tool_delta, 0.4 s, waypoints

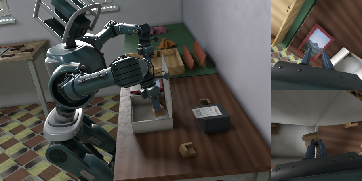R 23 632 1033, 23 97 -5, 33 -13 -94, 14. L -2 593 1450, 1 100 0, 45 0 -89, 32. Base. Camera 747, -5 46 89, 99 12 0

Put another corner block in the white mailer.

R520473509493502532498 L501500500500500500500 B500500500
